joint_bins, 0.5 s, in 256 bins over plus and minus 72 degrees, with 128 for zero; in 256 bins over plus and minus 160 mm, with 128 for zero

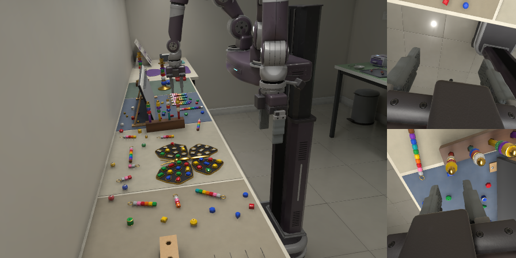R joints 5 30 27 112 3 11 -93, 379 -212 195, 0 1 -100, 100 -7 0, 36. L joints 71 22 26 114 0 19 -72, 162 492 241, 0 0 -100, 0 -100 0, 94. Torso joints 861. Base. Camera 470 1239 599, -10 -91 -40, -99 14 -6

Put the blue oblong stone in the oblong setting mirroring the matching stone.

143 168 121 118 126 105 111 97 128 127 128 128 128 129 128 255 125 128 128 128
